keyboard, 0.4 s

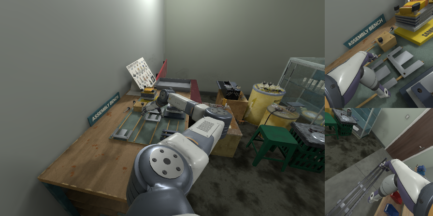R 570 281 -19, 0 100 0, 99 0 12, 96, tips 15 -12 123, 21 106 124, 4 106 125, -13 107 122, -28 104 102. L -61 514 755, 1 98 18, 93 6 -35, 96, tips 15 18 120, 21 -110 122, 4 -112 122, -13 -112 118, -28 -110 99. Base. Head 83 31. Camera 557, 0 52 85, 100 0 0

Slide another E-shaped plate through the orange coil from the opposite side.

L> f15
